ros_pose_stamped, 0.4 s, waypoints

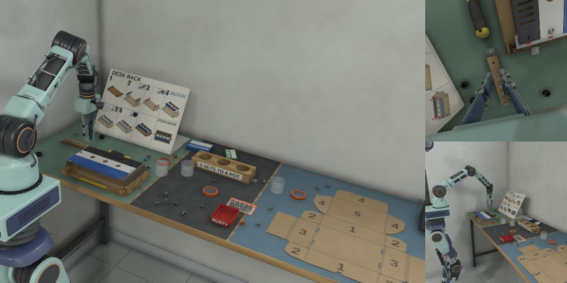R 605 192 68, -1 -1 -100, -100 2 1, 20. Base. Camera -780 -921 962, 83 33 -45, 41 -91 9
pose: {position: {x: 0.6046, y: 0.1916, z: 0.0681}, orientation: {x: 0.699, y: -0.715, z: -0.002, w: 0.006}}
gripper: {position: 0.0202}
base: {forward: 0.0000, left: 0.0000, turn_left: 0.000}

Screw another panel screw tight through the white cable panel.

pose: {position: {x: 0.6049, y: 0.1925, z: 0.0557}, orientation: {x: 0.699, y: -0.715, z: -0.001, w: 0.003}}
gripper: {position: 0.0192}
base: {forward: -0.0002, left: 0.0004, turn_left: 0.000}
